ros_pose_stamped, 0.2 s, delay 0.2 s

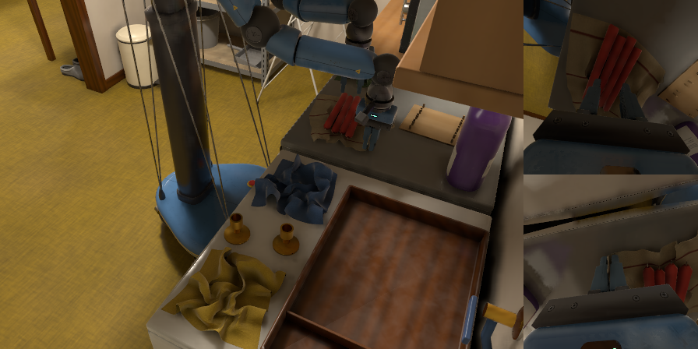R 600 -141 880, 0 0 -100, -100 1 0, 7. L 490 8 946, 1 0 -100, 96 29 0, 36. Base. Camera 757 -1108 1610, -33 66 -67, 89 45 0
right_pose: {position: {x: 0.6004, y: -0.1414, z: 0.8802}, orientation: {x: 0.703, y: -0.711, z: -0.001, w: 0.001}}
right_gripper: {position: 0.0069}
left_pose: {position: {x: 0.4902, y: 0.0083, z: 0.9458}, orientation: {x: 0.595, y: 0.804, z: 0.001, w: 0.003}}
left_gripper: {position: 0.0359}
base: {forward: 0.0000, left: 0.0000, turn_left: 0.000}

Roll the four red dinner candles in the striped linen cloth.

right_pose: {position: {x: 0.6009, y: -0.1415, z: 0.8802}, orientation: {x: 0.703, y: -0.711, z: -0.001, w: 0.001}}
right_gripper: {position: 0.0041}
left_pose: {position: {x: 0.4167, y: -0.0258, z: 0.9213}, orientation: {x: 0.634, y: 0.773, z: 0.000, w: 0.002}}
base: {forward: 0.0000, left: 0.0001, turn_left: 0.000}
